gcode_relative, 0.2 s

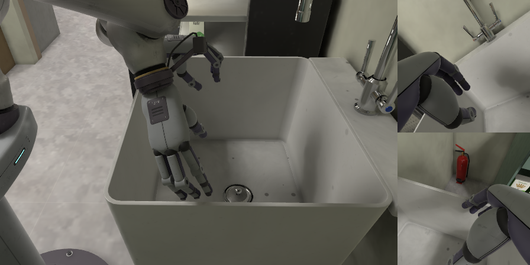R 563 -6 327, 42 20 -89, 4 -98 -20, 106, tips 16 -12 136, 28 115 137, 5 116 138, -18 116 134. L 557 277 332, 44 12 -89, -86 -22 -45, 33, tips 17 -27 137, 25 -76 138, 5 -76 138, -14 -77 134. Camera 590 -413 717, -6 78 -63, 100 8 0

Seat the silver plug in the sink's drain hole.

M2
